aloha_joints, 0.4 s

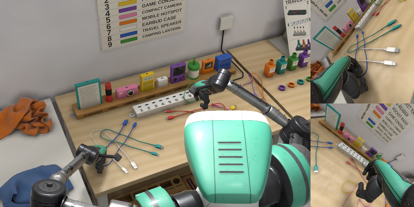R joints 70 48 -42 110 50 -93 43, 564 -203 184, 0 0 -100, 100 -1 0, 13, tips 17 28 107, 17 67 108, 6 44 74, -10 40 66, -22 40 59. L joints 111 57 -124 100 78 -29 21, 568 214 -3, 0 0 -100, -87 50 0, 7, tips 17 -31 106, 18 -63 108, 6 -43 74, -10 -40 66, -22 -39 59. Torso joints 201. Base. Camera -509 467 1324, 68 -30 -67, -40 -92 1
[1.940, 0.990, -2.165, 1.745, 1.363, -0.499, 0.366, 0.07, 0.017, -0.031, 0.106, 0.018, -0.063, 0.108, 0.006, -0.043, 0.074, -0.010, -0.040, 0.066, -0.022, -0.039, 0.059, 1.215, 0.833, -0.732, 1.925, 0.869, -1.632, 0.757, 0.13, 0.017, 0.028, 0.107, 0.017, 0.067, 0.108, 0.006, 0.044, 0.074, -0.010, 0.040, 0.066, -0.022, 0.040, 0.059, 0.201, 0.000, 0.000, 0.000]

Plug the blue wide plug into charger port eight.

[1.887, 1.004, -2.106, 1.738, 1.343, -0.516, 0.355, 0.07, 0.017, -0.031, 0.106, 0.018, -0.063, 0.108, 0.006, -0.043, 0.074, -0.010, -0.040, 0.066, -0.021, -0.039, 0.059, 1.219, 0.831, -0.731, 1.924, 0.869, -1.635, 0.756, 0.13, 0.017, 0.027, 0.107, 0.017, 0.067, 0.108, 0.006, 0.044, 0.074, -0.010, 0.040, 0.065, -0.022, 0.040, 0.059, 0.200, 0.000, 0.000, 0.000]
